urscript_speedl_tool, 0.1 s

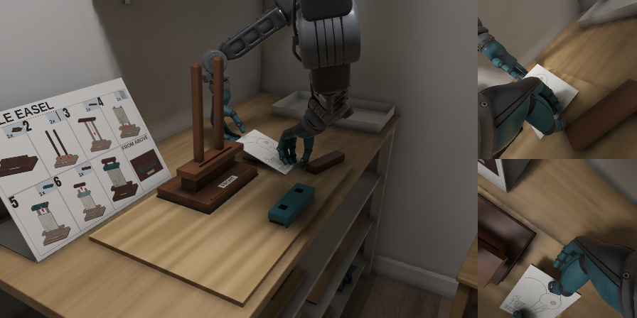R -2 452 1160, 68 62 -40, -53 79 32, 30, tips 15 24 124, 21 70 125, 4 69 125, -13 70 122. L 169 498 1070, -1 100 0, 61 1 -79, 19, tips 15 -29 124, 21 -64 125, 4 -63 125, -13 -65 121. Base. Camera 531, 0 42 91, 100 -1 0

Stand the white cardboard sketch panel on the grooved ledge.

speedl(in_tool([-0.004, -0.010, 0.052, 0.00, 0.00, 0.00]), a=5) # right
rq_move(193) # right
set_thumb([0.001, 0.052, -0.003]) # right
set_index([0.000, -0.041, 0.000]) # right
set_middle([0.000, -0.052, -0.001]) # right
set_ring([0.000, -0.050, 0.000]) # right
speedl(in_tool([0.000, 0.000, 0.000, 0.00, 0.00, 0.00]), a=5) # left
rq_move(196) # left
set_thumb([0.000, 0.000, 0.000]) # left
set_index([0.000, 0.000, 0.000]) # left
set_middle([0.002, -0.011, 0.003]) # left
set_ring([0.000, 0.000, 0.000]) # left
set_base([0.000, 0.000, 0.00])
